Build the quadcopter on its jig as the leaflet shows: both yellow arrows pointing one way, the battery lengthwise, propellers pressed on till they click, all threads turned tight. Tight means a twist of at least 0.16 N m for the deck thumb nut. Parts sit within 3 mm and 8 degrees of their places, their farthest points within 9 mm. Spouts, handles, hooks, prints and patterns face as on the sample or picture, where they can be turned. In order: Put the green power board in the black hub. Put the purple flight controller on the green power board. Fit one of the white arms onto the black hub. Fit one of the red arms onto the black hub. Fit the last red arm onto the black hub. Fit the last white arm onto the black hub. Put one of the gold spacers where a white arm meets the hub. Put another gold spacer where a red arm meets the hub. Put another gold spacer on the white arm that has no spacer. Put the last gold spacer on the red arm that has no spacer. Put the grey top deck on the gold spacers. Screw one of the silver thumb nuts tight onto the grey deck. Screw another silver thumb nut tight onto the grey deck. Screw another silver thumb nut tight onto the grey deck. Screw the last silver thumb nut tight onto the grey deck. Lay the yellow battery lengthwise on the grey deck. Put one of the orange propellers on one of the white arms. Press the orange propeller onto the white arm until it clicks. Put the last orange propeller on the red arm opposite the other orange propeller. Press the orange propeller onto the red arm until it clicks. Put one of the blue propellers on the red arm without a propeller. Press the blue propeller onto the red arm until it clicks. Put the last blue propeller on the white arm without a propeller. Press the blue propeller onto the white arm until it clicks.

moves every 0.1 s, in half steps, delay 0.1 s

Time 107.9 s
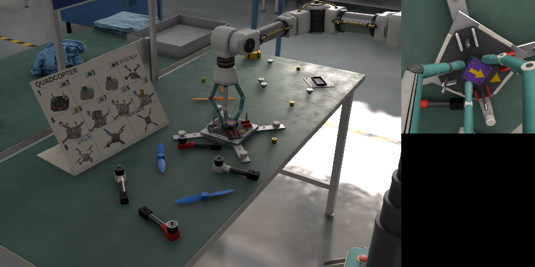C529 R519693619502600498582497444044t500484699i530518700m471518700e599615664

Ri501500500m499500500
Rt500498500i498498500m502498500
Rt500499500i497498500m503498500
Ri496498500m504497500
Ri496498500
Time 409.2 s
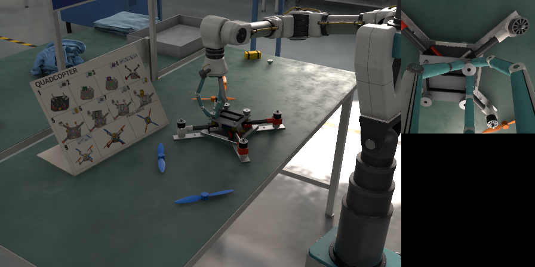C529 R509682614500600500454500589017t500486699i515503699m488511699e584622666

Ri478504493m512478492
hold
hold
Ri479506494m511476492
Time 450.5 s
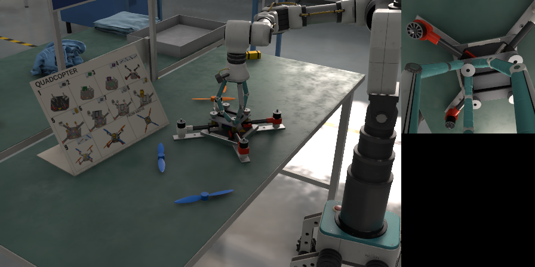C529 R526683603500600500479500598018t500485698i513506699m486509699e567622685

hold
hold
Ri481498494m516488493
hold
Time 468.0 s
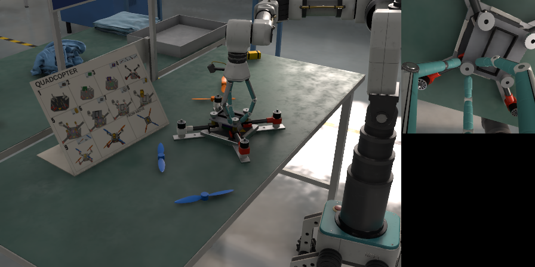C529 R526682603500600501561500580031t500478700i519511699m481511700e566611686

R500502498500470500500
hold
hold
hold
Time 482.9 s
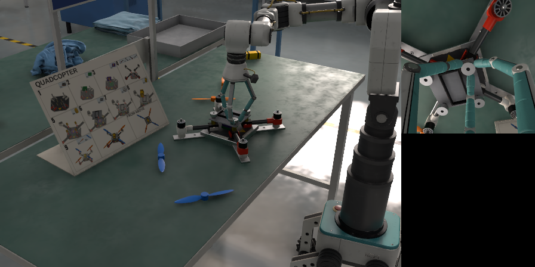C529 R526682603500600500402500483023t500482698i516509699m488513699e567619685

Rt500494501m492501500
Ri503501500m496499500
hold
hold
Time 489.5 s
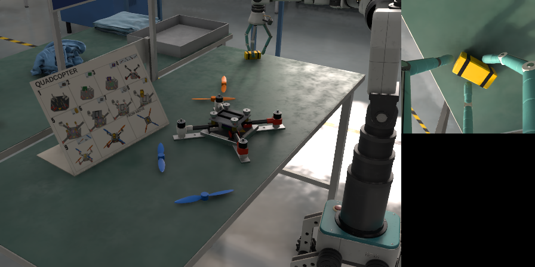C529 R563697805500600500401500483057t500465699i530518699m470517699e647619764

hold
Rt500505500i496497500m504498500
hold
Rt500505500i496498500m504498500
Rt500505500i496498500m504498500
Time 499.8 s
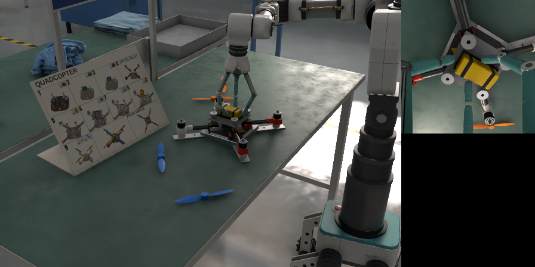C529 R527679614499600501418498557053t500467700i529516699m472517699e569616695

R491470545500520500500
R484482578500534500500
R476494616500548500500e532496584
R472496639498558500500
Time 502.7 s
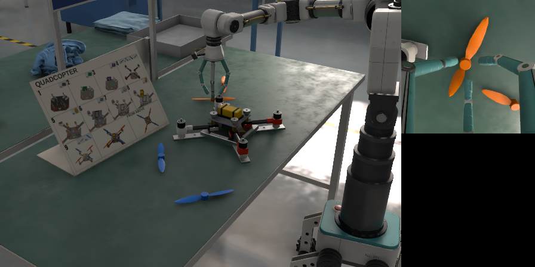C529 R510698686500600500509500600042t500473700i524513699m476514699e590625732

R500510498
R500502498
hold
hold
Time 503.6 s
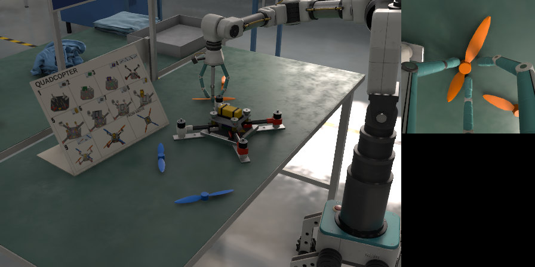C529 R510701686500600500509500600033t500477700i521512699m480511700e590627732

Rt500506500i496498500m505497500
Rt500506500i496498500m505497500
Rt500501500i496497500m505497500
Rt500500499i496497500m505496499
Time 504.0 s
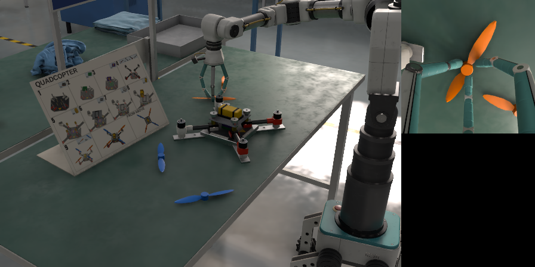C529 R510701686500600500509500600023t500482700i517510700m485509700e590627732

Ri496497500m505496499
Ri496497500m501498500
Rt500501500i496497500
Rt500501500i495497500
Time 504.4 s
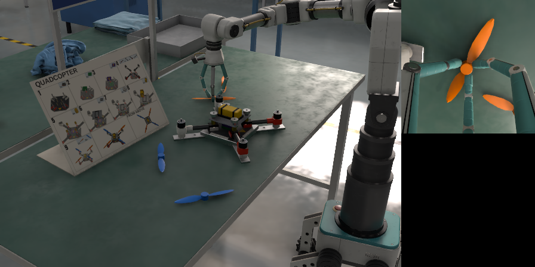C529 R510701686500600500509500600019t500480700i512507700m488508700e590627732

Rt500504499i496498498m505496498
Rt500510497i491495496m512493495
Rt500515495i485491493m519490492
Rt500515495i484490493m519489492
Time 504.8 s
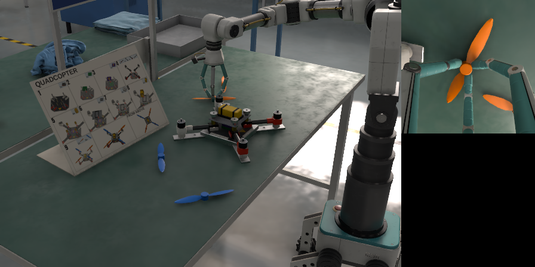C529 R510701686500600500509500600017t500482699i510506699m489507699e590627732

Rm517488493
Rm515487493
hold
Rm514487493
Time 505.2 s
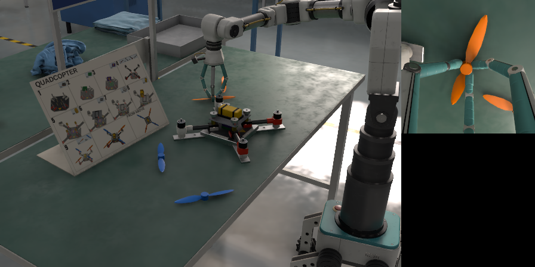C529 R510701686500600500509500600015t500482699i510506699m491508699e590627732

hold
hold
R500490498
R500478498
R501448496
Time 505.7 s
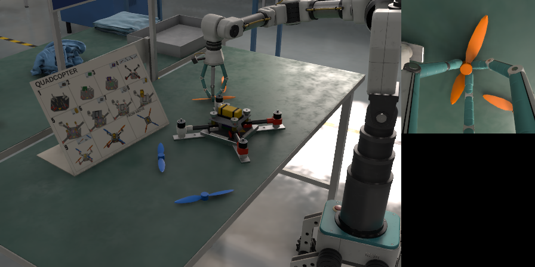C529 R510701686500600500509500600015t500482699i510506699m490508699e590627732

R503418496502496500500m514486493
R504388491502486500500
R506376481500470500500e490438500
R505378464500444500500t500512496i487492494m511488494e485434493
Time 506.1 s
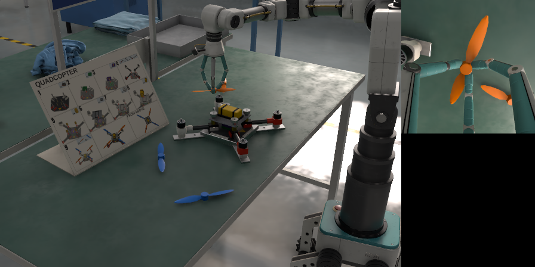C529 R510690686500600500507500600015t500482699i510506699m490507699e590622732

R506392450500420500500t500510497i490493496m509489496
R508424440500402500500t500510497
R509452436500392500500t500511497
R511478435500388498500m511489495
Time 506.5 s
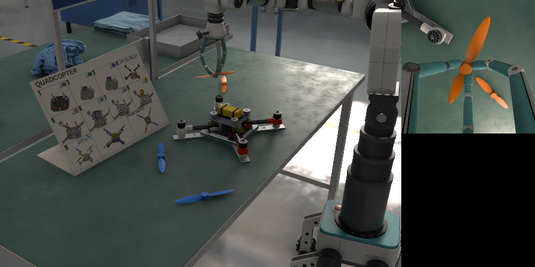C529 R511672679499600500468500595016t500481699i510506699m489506699e587612730

R509490435500388500500t500513496i488492495m513488494
R509496435500388500500t500514495i487491494m515488493e479494473
R509498435500390500500t500515495i486490494m516487493
R508498440500396500500
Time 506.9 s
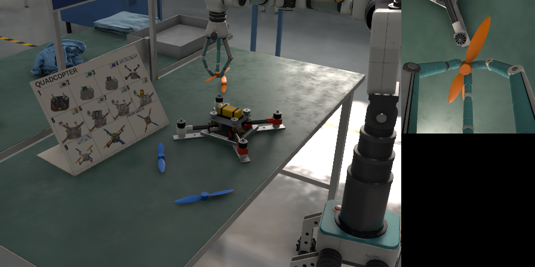C529 R513669669500600500418500557015t500481699i509506699m489506699e583611726

R509498447500408500500
R506498462500434500500m515487493
R505498475500460500500
hold
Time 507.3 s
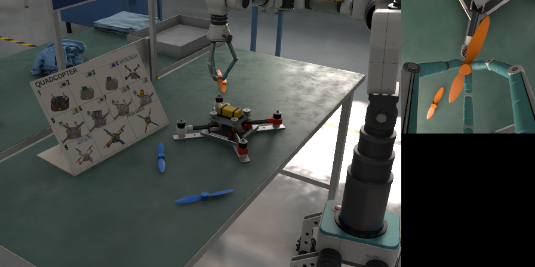C529 R514669660500600500400500507015t500481699i509506699m489506699e580611722

hold
hold
hold
R501504496500494500500
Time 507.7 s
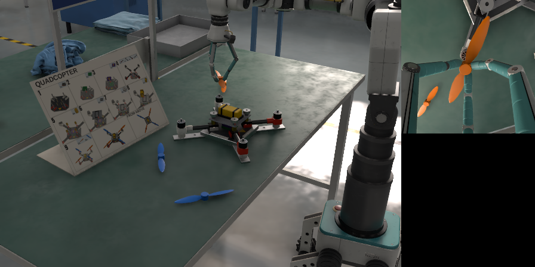C529 R514669659500600500400500499015t500481699i509506699m489506699e580611721

R499510496500490500500
R501526496502490500500i487489495m515486493
R501540496
R500552498
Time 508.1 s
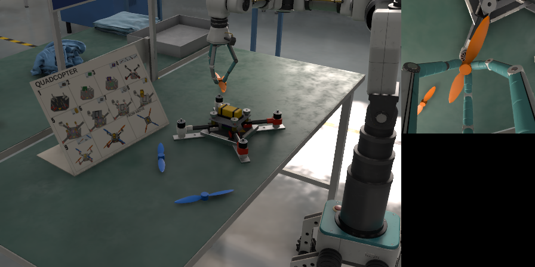C529 R514672658500600500400500494015t500481699i509505699m489506699e580612721

R500554498
R502550498
R500538498e504516503
R502524498
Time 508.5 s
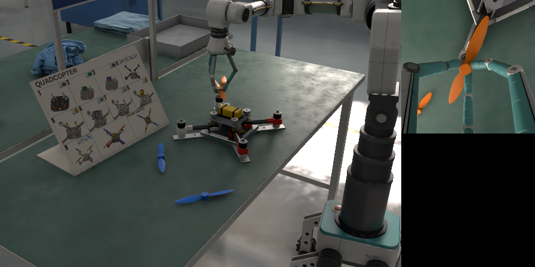C529 R514681659500600500400500494015t500481699i510505699m489506699e580616721

R500514498
hold
hold
hold
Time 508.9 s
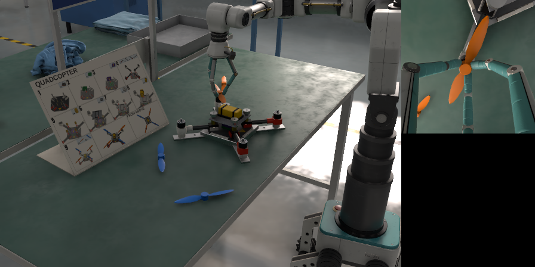C529 R514684659500600500400500494015t500481699i510505699m489506699e581617721

hold
R502500498
R500502498500502500500
R500504498i488490494m514486493
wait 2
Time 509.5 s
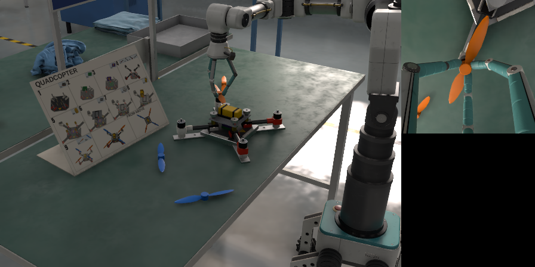C529 R514684659500600500400500495015t500481699i510505699m489506699e581618721

hold
Rt500511497i491492496m511489495
Rt500504499i497497499m504496499
Rt500499500i501500500m499500500
Rt500499500i501501500m499501500
Rt500499500i501501500m498501500
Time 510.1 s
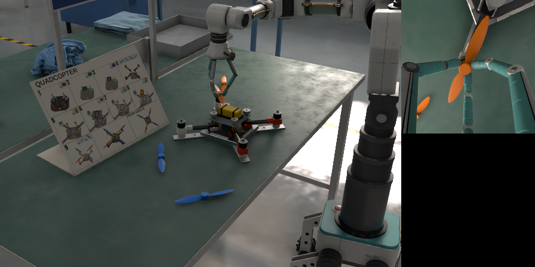C529 R513684659500600500400500495018t500479699i511506700m488507700e581618721

Rt500498500i502501500m498501500
Rt500495500i506503500m493503500
Rt500494500i509506500m491505500
Rt500497500
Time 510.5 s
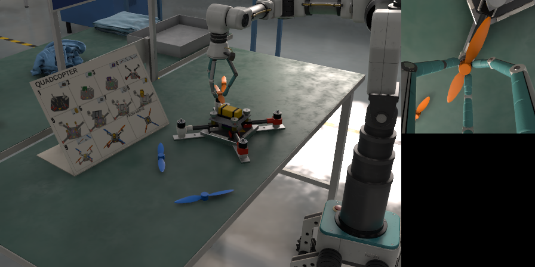C529 R513684659500600500400500495028t500475699i515508699m483509700e581618721

Rt500501500i504503500
Rt500503500
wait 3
R502490498
R500480498
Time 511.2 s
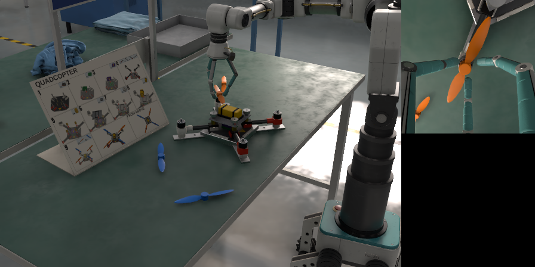C529 R513684659500600500400500495036t500475699i521512700m478512700e581618721

R498470498
R495466497
R486474497
R478482498
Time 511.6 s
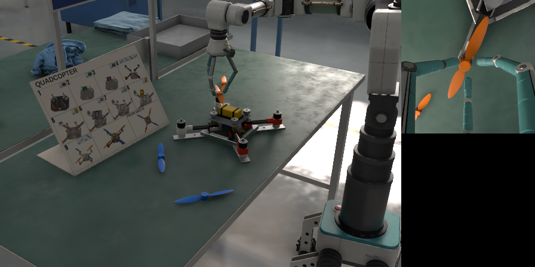C529 R513681659500600500400500495036t500475699i521512700m478512700e580616721

R476494497
R480502498
R488510500
R494514499
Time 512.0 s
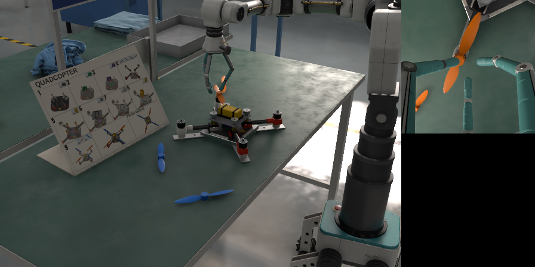C529 R509679659500600500400500495036t500475699i521512700m478512700e579615719

R498516498
R501516496
R501522496
R500526498
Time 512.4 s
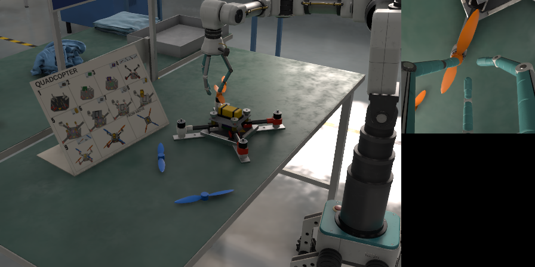C529 R509681659500600500400500495036t500476699i521512700m478512700e578616718

R500528498
R500530498t500499502
Rt500498503
hold
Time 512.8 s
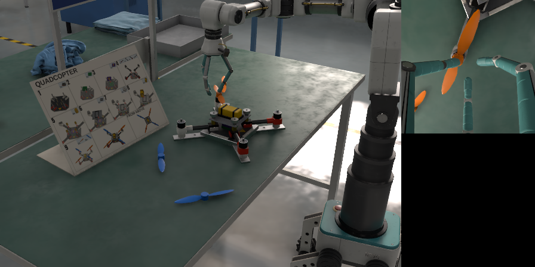C529 R509681659500600500400500495035t500477698i521512700m478512700e578616717

Rt500497503
Rt500497503
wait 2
R500522498t500496504
R500514498
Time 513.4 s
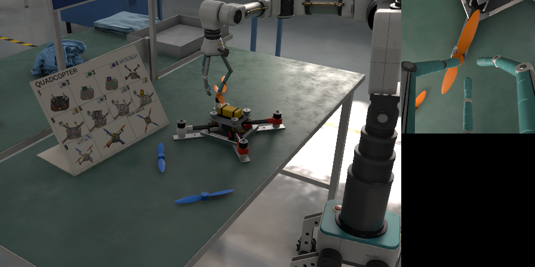C529 R509681659501600500400501495036t500477699i521512700m478512700e578617717

R500506498
R502496498
R502484498
R503472496t500496501
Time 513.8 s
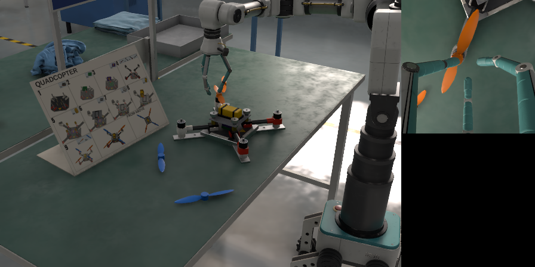C529 R508680659501600500400501495036t500476701i521512700m478512700e578616717

R505466497t500497500
R505468497t500502498
R502480498t500503498
R500490498t500503498
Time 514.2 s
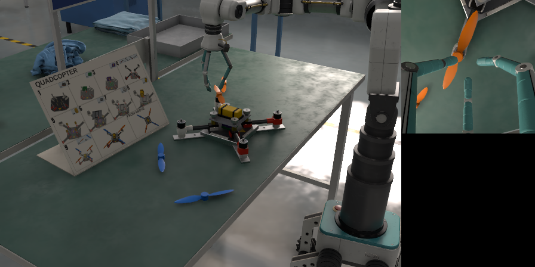C529 R509676659500600500400500495038t500473702i521512700m478512700e578614718

Rt500501499
hold
hold
R503498505t500497500i503502500m498501500e505494507
R506498520500502500500
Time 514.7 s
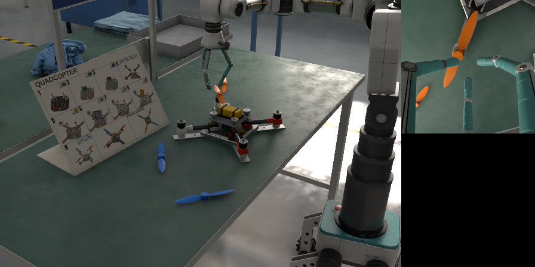C529 R509675659500600500400500495037t500475700i521512700m478512700e578614718

R512498553500506500500
R518500590500508500500t500499500i501500500
R526500624500512500500
R530498643500512500500
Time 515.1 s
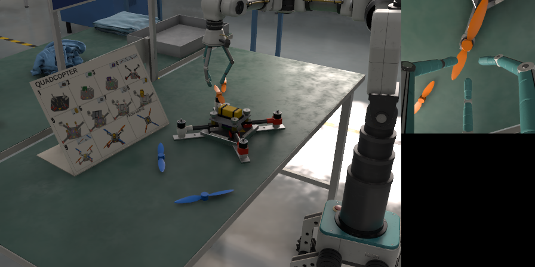C529 R510675668500600500400500498042t500472700i524514700m476513700e581613723

R532498654500514500500e575498585
R531498655500514500500
R531508655500514500500
R532520652500514498500
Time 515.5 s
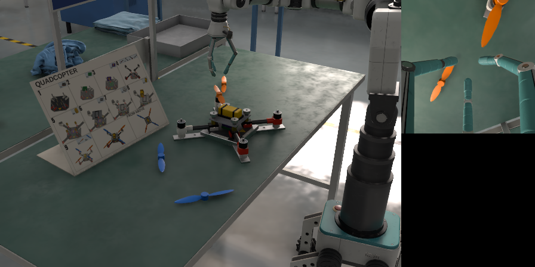C529 R515675694499600500400499506042t500472700i524514700m476513700e594613738

R528542641500512498500
R524554621502510500500
R518552583502506500500e539518526
R510534549502504500500
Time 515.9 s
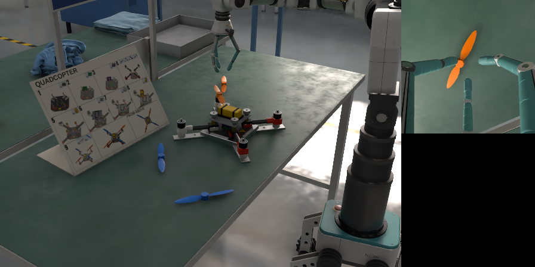C529 R519682717500600500401500512042t500472700i524514700m476513700e605616747

R506516520
hold
hold
hold
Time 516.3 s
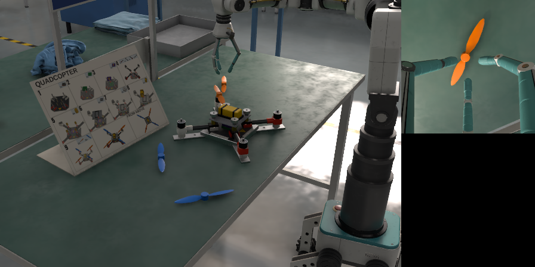C529 R520686722500600500401500514042t500472700i524514700m476513700e608617749

hold
R500504498
R500512498
R500530498500502500500
R503546496
R503558496
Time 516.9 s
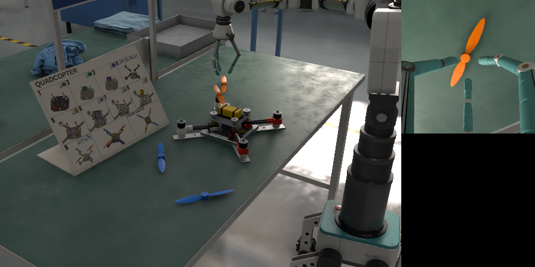C529 R520688722500600500401500514042t500472700i524514700m476513700e608618749

R503558496
R500548498
R500536498
R500522498
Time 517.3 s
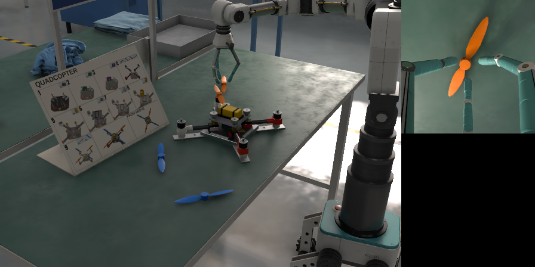C529 R520697722500600500401500514042t500472700i524514700m476513700e609623748

R500512498
hold
hold
hold
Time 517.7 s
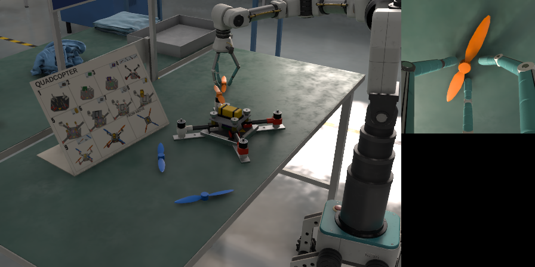C529 R520701722500600500401500514042t500472700i524514700m476513700e609624748

Rt500503500i497499500m503498500
Rt500505500i495497500m505497500
Rt500505500m505497500
Rt500505500i496497500m505497500
Rt500505500i495497500m505497500
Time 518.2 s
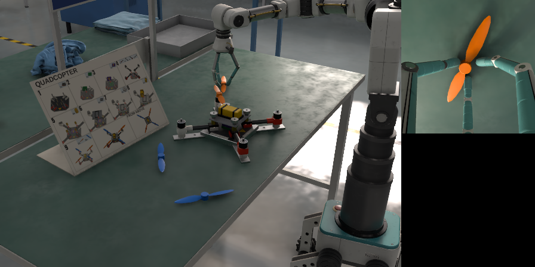C529 R520701722500600500401500514032t500478700i519511700m481511700e609624748

Rt500505500m505497500
Rt500505500i495497500m506497500
Rt500500499i495497500
Rm507496499
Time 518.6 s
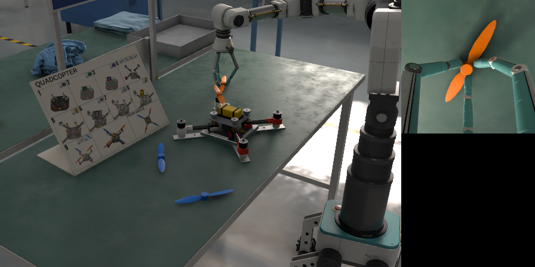C529 R520701722500600500401500514023t500482700i515509700m484509701e609624748

Ri495496499m506496499
Ri495496499m506496499
Rt500502500i497498499m504497499
Rt500508498i491496497m510494496
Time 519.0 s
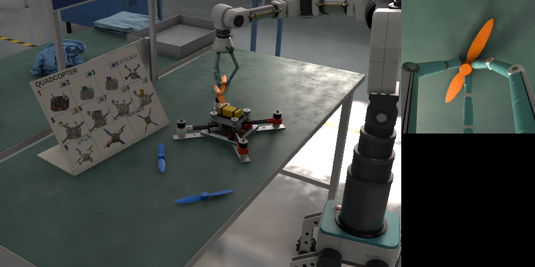C529 R520701722500600500401500514019t500479699i511506700m488507700e609624748

Rt500513496i485492494m516490493
Rt500514495i483490492m518489492
hold
hold
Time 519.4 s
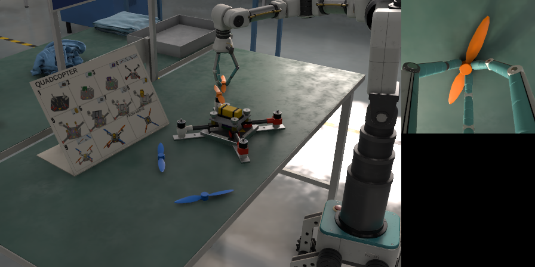C529 R520701722500600500401500514015t500481699i509506699m490507699e609624748

Rm516488492
Ri486491494
Rm515487493
Rt500509498i491494497m509490496
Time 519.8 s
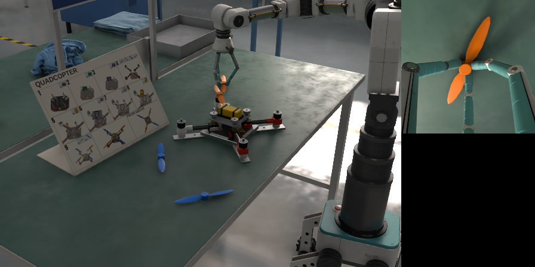C529 R520701722500600500401500514015t500481699i509506699m491507699e609624748

R502492498
R502486498
R503464496t500510497i490494496
R501434496
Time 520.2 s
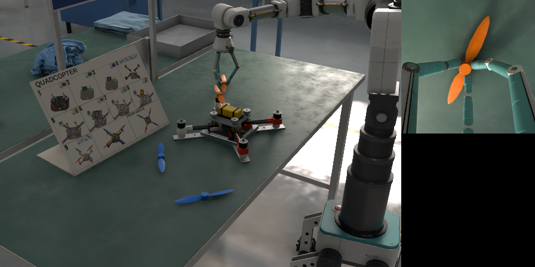C529 R520700722500600500401500514016t500480699i510505699m490506699e609624748

R506404489502498500500e500454508
R517382475500496500500t500511497i489493495m510489495
R538376446500492500500i489492495m511489495
R561382412500488498500t500512496
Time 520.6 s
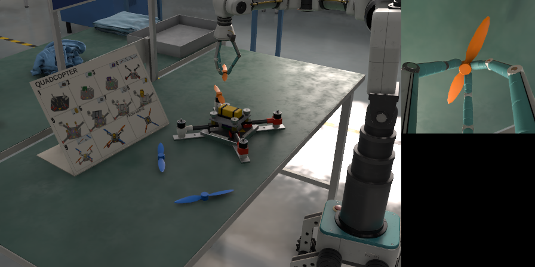C529 R522685719500600500401500513015t500480699i509505699m489506699e609618749

R581406386500484498500
R594436368500482498500t500513496i488492495m513488494
R599466363500480498500t500514496i486491494m515487493e504488503
R600486361500480498500e495494497
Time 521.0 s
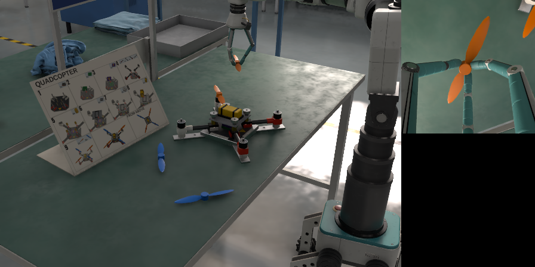C529 R534670702499600501400499504015t500480699i509505699m490506699e610612751

R595496366498480498500i486490494e489496494
R586498377498482498500m514487493
R569498404498486498500
R546498436
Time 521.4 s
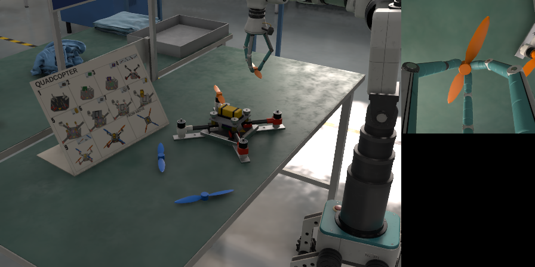C529 R550669680500600501400500493015t500480699i509505699m490506699e608611750

R525498466498496500500
hold
hold
hold
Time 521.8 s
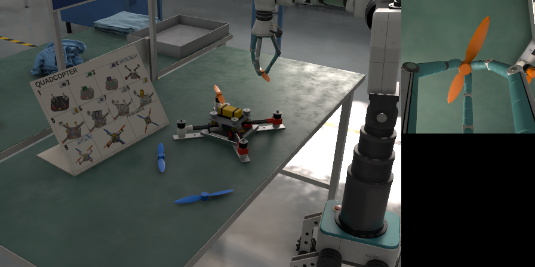C529 R554669675500600500400500491015t500480699i509505699m490506699e606611748

R501498496
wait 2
Ri488490494m514486493
B500502500
B499508500
B498518499
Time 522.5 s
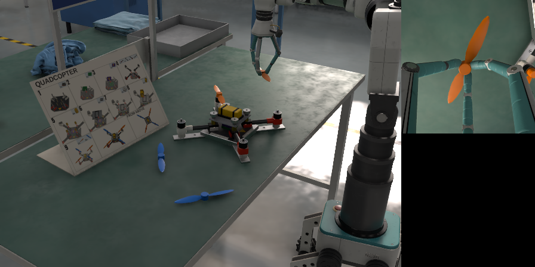C529 R554669674500600500400500490015t500480699i509505699m489505699e606611748

B496530499
B495540499
B494548499
B493554498
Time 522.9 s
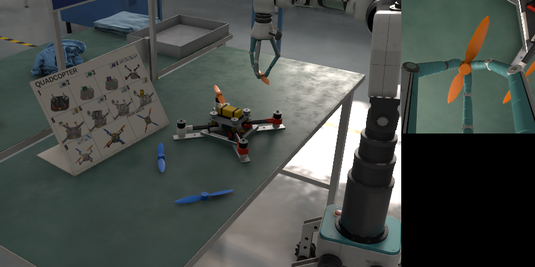C529 R552670665500600499400500491015t500480699i509505699m489505699e602611737

B493559498
B492564498
B492567498
B491569498
